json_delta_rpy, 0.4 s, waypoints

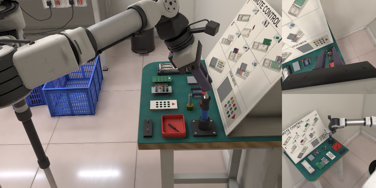R 780 -98 156, 50 -9 -86, -18 -98 0, 22. Base. Camera 669 -721 570, -7 81 -58, 100 4 -7

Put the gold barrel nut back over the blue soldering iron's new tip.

{"arm": {"position": {"x": -4.6, "y": 17.0, "z": 38.9}, "rotation": {"roll": -3.5, "pitch": 3.6, "yaw": 7.9}, "grip": 0.26}, "base": {"forward": 0.7, "left": 0.0, "turn_left": 0.0}}
